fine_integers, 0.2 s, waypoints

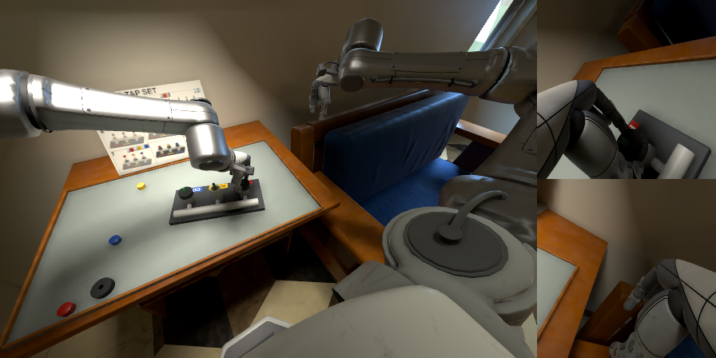R 569 -482 228, 0 0 -100, 97 -26 0, 29, tips 14 20 134, 17 82 135, 7 47 80, -11 43 71. L 520 -168 85, 1 1 -100, -72 69 0, 24, tips 14 -22 134, 16 -77 135, 7 -47 72, -11 -44 65. Base. Camera 126 -43 502, 62 -35 -70, -49 -87 0
56922,-48211,22816,24944,19076,36,2852,1352,1958,13369,1664,8191,13512,717,4669,7966,-1057,4343,7123,51971,-16828,8478,-12329,28761,44,2382,1391,-2200,13378,1584,-7731,13536,703,-4673,7247,-1062,-4383,6452,0,0,0

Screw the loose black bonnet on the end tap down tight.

56915,-48233,22809,24941,19071,32,2854,1370,1880,13391,1666,8202,13512,718,4670,7977,-1058,4369,7061,52040,-16863,8472,-13411,28456,8,2403,1393,-2114,13377,1629,-7643,13530,704,-4678,7279,-1064,-4386,6479,-1,3,-4
